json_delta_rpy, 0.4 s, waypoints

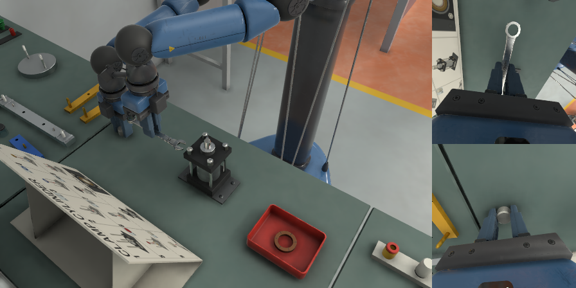R 554 -261 865, 3 0 -100, 0 100 0, 27. L 587 -93 993, 0 0 -100, -100 -3 0, 13. Base. Camera 977 389 1599, -54 -41 -74, -59 80 -1

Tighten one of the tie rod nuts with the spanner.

{"right": {"position": {"x": 0.0, "y": 0.2, "z": -0.1}, "grip": 0.00}, "left": {"position": {"x": -4.0, "y": 8.6, "z": -10.2}, "rotation": {"roll": 0.0, "pitch": -0.1, "yaw": 0.0}, "grip": 0.00}, "base": {"forward": 0.1, "left": 0.0, "turn_left": 0.0}}
